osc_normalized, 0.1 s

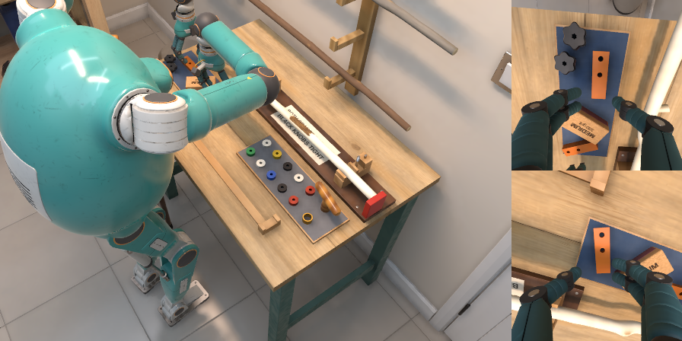R 408 79 825, 1 -2 -100, -21 98 -2, 43, tips 0 -31 146, 12 30 146, -12 30 146. L 456 262 824, -1 0 -100, 99 -14 -1, 44, tips 0 31 146, 12 -30 147, -12 -30 147. Base. Camera -255 -813 1849, 41 44 -80, 72 -69 0

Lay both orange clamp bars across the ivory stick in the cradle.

[0.000, 0.000, 0.000, 0.000, 0.000, 0.000, 0.31, 0.000, 0.000, 0.000, 0.000, 0.000, 0.000, 0.000, 0.000, 0.000, 0.000, 0.001, -0.003, 0.000, 0.000, 0.000, 0.31, 0.000, 0.000, 0.000, 0.000, 0.000, 0.000, 0.000, 0.000, 0.000, 0.000, 0.000, 0.000]
